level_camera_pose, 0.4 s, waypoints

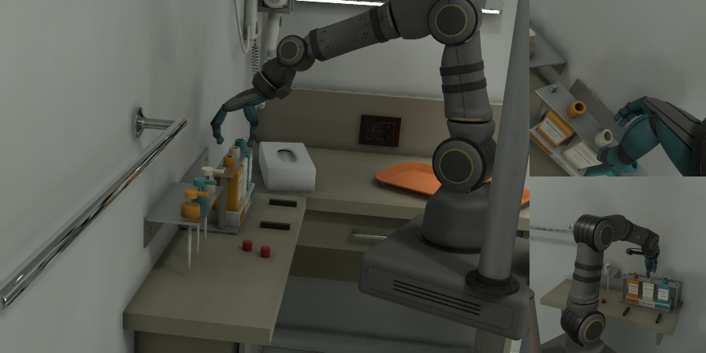R -39 415 1540, -4 100 0, -99 -4 13, 49, tips 12 8 104, 18 70 105, 3 70 105. Base. Camera 571, 2 30 95, 100 -5 0
R490604635496600500401496513049t500500500i500500500m500500500 B500500500

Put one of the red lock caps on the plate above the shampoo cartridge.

R500605622497600500400497509035t500506500i500494500m500494500
